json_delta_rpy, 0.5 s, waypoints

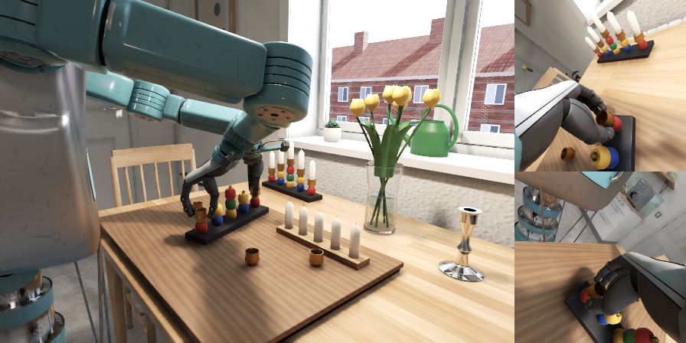R 383 -19 97, -1 0 -100, -52 86 1, 35, tips 16 21 125, 23 71 125, 7 72 125. L 603 54 97, 0 0 -100, -53 -85 0, 35, tips 14 -22 124, 24 -71 125, 6 -72 126. Base. Camera 19 -706 374, 60 77 -23, 79 -62 0

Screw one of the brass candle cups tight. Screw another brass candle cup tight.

{"right": {"position": {"x": 1.5, "y": -1.0, "z": -0.1}, "rotation": {"roll": 0.2, "pitch": -0.5, "yaw": -3.3}, "grip": 0.25, "thumb": {"thumb_x": -0.9, "thumb_y": 7.4, "thumb_z": 0.0}, "index": {"index_x": 0.0, "index_y": -3.7, "index_z": 0.1}, "middle": {"middle_x": -1.0, "middle_y": -1.1, "middle_z": 0.1}}, "left": {"position": {"x": 0.5, "y": -0.6, "z": 0.2}, "rotation": {"roll": 0.0, "pitch": 0.0, "yaw": -3.7}, "grip": 0.25, "thumb": {"thumb_x": 1.0, "thumb_y": -5.0, "thumb_z": 0.0}, "index": {"index_x": 0.0, "index_y": 5.1, "index_z": 0.0}, "middle": {"middle_x": 0.0, "middle_y": 7.1, "middle_z": -1.0}}}
